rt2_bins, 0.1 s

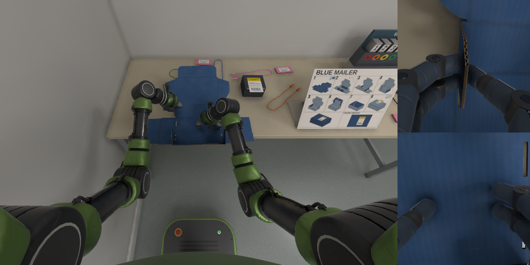R 605 -51 822, 25 -3 -97, 1 -100 4, 56, tips 0 -38 145, 12 36 146, -12 36 147. L 684 127 878, 39 -9 -92, -3 -100 9, 0, tips 0 7 144, 12 -7 146, -12 -7 146. Base. Head 0 58. Camera 98 0 1577, 53 0 -85, 0 -100 0

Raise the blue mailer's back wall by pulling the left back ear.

0 128 128 128 128 128 128 110 128 128 128 128 128 128 128 128 128 124 128 127 130 114 129 255 128 128 128 128 128 128 128 128 128 128 128 128 128 128
